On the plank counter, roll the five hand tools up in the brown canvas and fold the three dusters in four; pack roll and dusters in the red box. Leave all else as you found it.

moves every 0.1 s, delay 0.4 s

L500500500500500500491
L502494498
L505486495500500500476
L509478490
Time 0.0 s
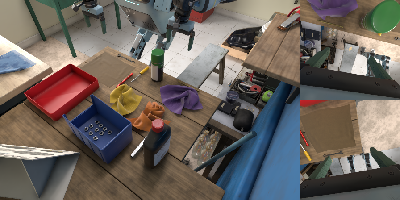C549 R426644502500600500419500558110e383601565 L534646465500600501419499558110e595600512

L513474486499499501487
L514478482495497503500
L514485480491494504488
L514491478490492505500
L514494478490492506492
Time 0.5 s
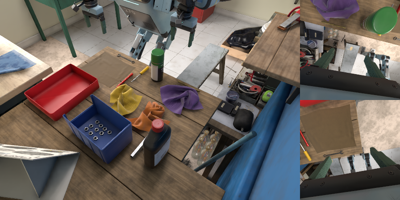C549 R426644502500600500419500558110e383601565 L537639462499600500419499558079e594598512

L513495479490493506500
L512495481490494505496
L510496485492495503500
L507497489495496502500
L504498493497498502500
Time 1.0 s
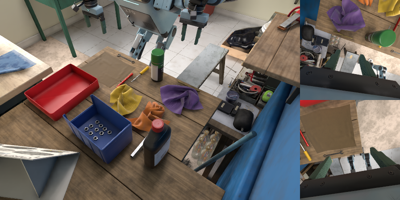C549 R426644502500600500419500558110e383601565 L544632451491598484412500548054e597601515

hold
hold
hold
B501500498
B504500489
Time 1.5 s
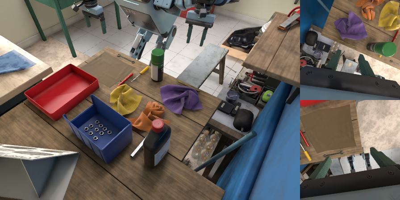C549 R425644502500600500419500558110e383601565 L548631444487595473409500542050e600604517

B509500472
B515499455
B520499442
B522499437
B522499437
B519499445
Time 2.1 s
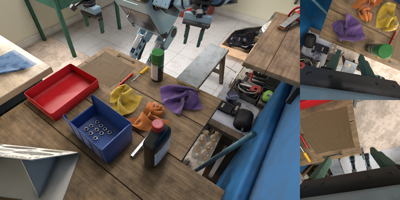C549 R421644503500600500421500561110e381601568 L542630441486595473411500545050e595604512

B514499459
B508500476
hold
hold
hold
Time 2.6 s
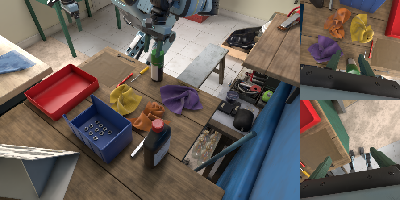C549 R392644513500600500436500577110e367601585 L496631426481596477423500564050e564604483

hold
hold
hold
hold
L504504490498499501497
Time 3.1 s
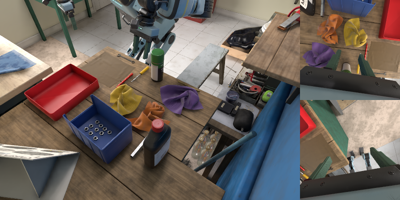C549 R387644515500600500440500580110e365601588 L488631424480595478426500567050e558604479

L508509479496499501496
L511514470495498501500
L513517464494498502497
L514518461493498502500
L515517461493497502497
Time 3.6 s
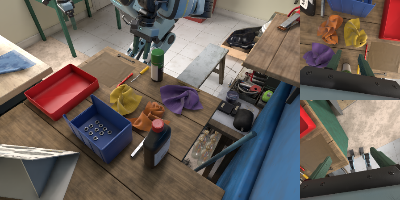C549 R387644515500600500440500580110e365601588 L488631423480595477425500567047e558604479

L515517460493497502500
L514517460493497502500
L513518460493497502500
L512519461493498502497
L508523463494498502500
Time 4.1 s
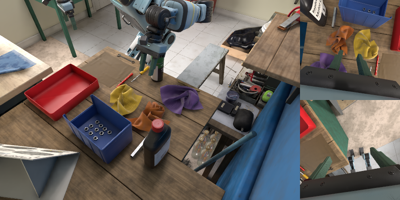C549 R387644515500600500440500580110e365601588 L495640404478591466423505564040e558608477

L504525464495498501500
L498528466
L494530468
L493529472
L493525477
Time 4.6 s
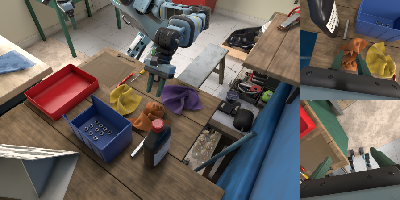C549 R387644515500600500440500580110e365601588 L501650383476586455420509559037e555615473

L494519483
L496513489
L498506494
hold
hold
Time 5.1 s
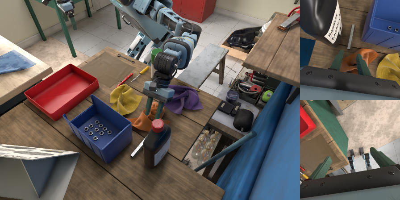C549 R387644515500600500440500580110e365601588 L499665368476585453420510559037e544631463

hold
hold
Le501495499
hold
Le502494500
hold
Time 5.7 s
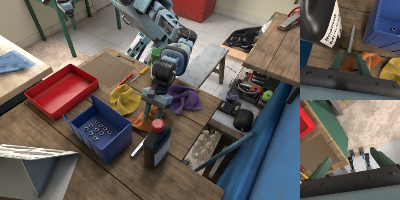C549 R387644515500600500440500580110e365601588 L498669365476585453420510559037e540635461

Le502494500
L500501500
hold
Re501500500 Le501495500
hold
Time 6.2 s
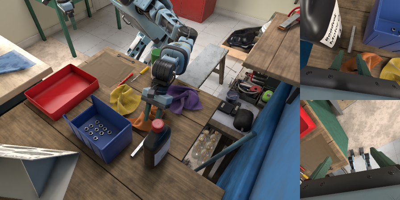C549 R387644515500600500440500580110e365601588 L498668364477585452420511558037e541633461

hold
L501501501
Re501500500 Le501496500
L500501500
L500499500500500501500
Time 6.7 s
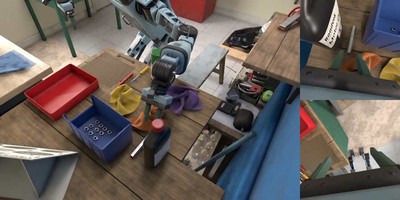C549 R387644515500600500440500580110e365600588 L498669364476585452420510559037e541631461

L500501500
Re501500500 Le500495500
hold
hold
hold
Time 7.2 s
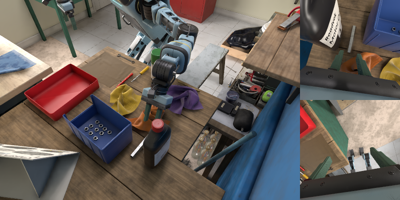C549 R387644515500600500440500580110e365600588 L498669365476585453420510559037e541630461

Re501500500 Le500496500
L499500500
hold
Re501500500 L500502501e500496500
hold
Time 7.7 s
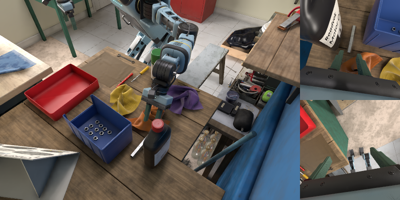C549 R387644515500600500440500580110e365600588 L498669364476585453420510559037e541629461

hold
hold
hold
L500501499
L499503499
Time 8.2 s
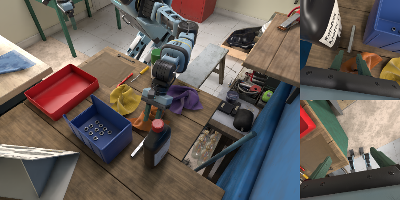C549 R387644515500600500440500580110e365600588 L498669364476585452420510559037e542627462

L499504498
L499505498
L499505498
L499505498
L499505497
L499505497
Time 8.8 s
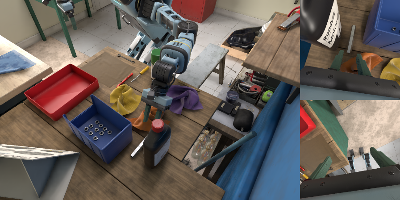C549 R387644515500600500440500580110e365600588 L498670364476585453420510559037e541627461

L499505498
L499505498
L499506498
L499505498
L499505498
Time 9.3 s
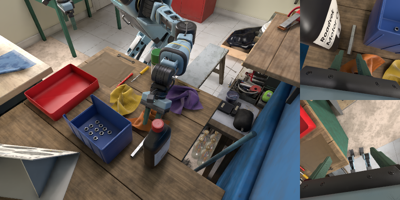C549 R387644515500600500440500580110e365600588 L497673363476585453420510559037e539627460

L499505497
L499506497
L498505498
L498505498
L499505498
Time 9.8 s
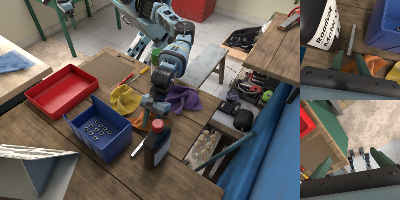C549 R387644515500600500440500580110e365600588 L496675362476585453420510559037e538627460

L499505498
L499505497
L499505497
L499505498501500500500
L499505498
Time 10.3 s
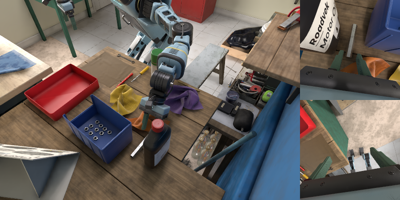C549 R387644515500600500440500580110e365600588 L496678360476585453420510559037e536627459

L498505498
L499505498
L499505498
L499505497
L498505497
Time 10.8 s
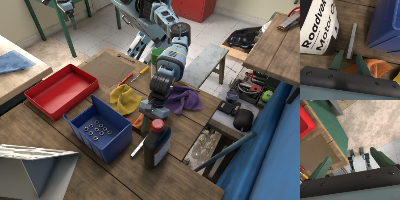C549 R387644515500600500440500580110e365600588 L495681359476585453420510559037e533627458

L499505498
L499505498
L499505498
L498506498
L499506497
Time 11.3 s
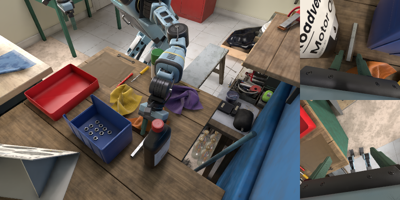C549 R387644515500600500440500580110e365600588 L494684358476585453420510559037e531628457

L499504497
L500503499
hold
hold
L500501500500500500463
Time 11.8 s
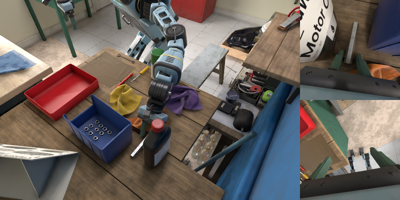C549 R387644515500600500440500580110e365600588 L494687356476585453420510559037e528629456

hold
hold
hold
hold
hold
hold
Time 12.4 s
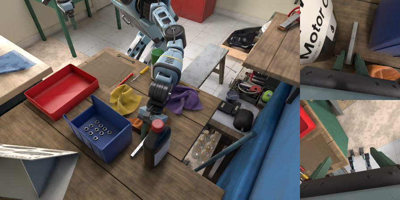C549 R387644515500600500440500580110e365600588 L494687356476585453420510559022e528629456

hold
L501492503
L503483506
L504475509
L505471513
L507473518
L508478523
L509482527500500500500
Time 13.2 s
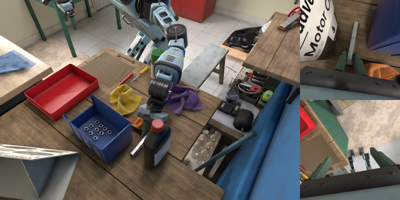C549 R387644515500600500440500580110e365600588 L494684357476585453420510559021e531628457

L510485529
L509488527500500500500
L507490523
L505492517e512508510
L503495512e507508507
